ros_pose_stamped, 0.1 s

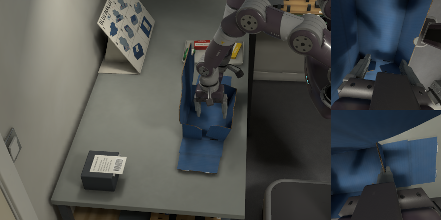R 483 -131 43, 22 3 -97, -4 -100 -4, 3. L 467 51 99, -6 0 -100, -99 10 6, 85. Base. Camera 372 1323 1321, 15 -71 -68, -99 -14 -7
right_pose: {position: {x: 0.4834, y: -0.1312, z: 0.0433}, orientation: {x: -0.993, y: 0.021, z: -0.112, w: 0.017}}
right_gripper: {position: 0.0025}
left_pose: {position: {x: 0.4668, y: 0.0512, z: 0.0986}, orientation: {x: 0.672, y: -0.740, z: -0.021, w: 0.022}}
left_gripper: {position: 0.0854}
base: {forward: 0.0000, left: 0.0000, turn_left: 0.000}

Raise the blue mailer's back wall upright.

right_pose: {position: {x: 0.4819, y: -0.1307, z: 0.0371}, orientation: {x: -0.994, y: 0.024, z: -0.105, w: 0.018}}
right_gripper: {position: 0.0000}
left_pose: {position: {x: 0.4677, y: 0.0929, z: 0.1008}, orientation: {x: 0.662, y: -0.748, z: -0.037, w: 0.031}}
left_gripper: {position: 0.0834}
base: {forward: -0.0001, left: 0.0000, turn_left: 0.000}
